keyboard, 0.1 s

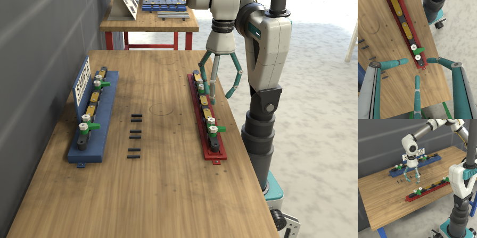R 126 482 906, 0 100 0, 66 0 -75, 60, tips 0 -36 199, 32 18 199, -31 18 199. Base. Camera 666, 1 53 85, 100 -3 0

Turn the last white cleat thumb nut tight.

esc
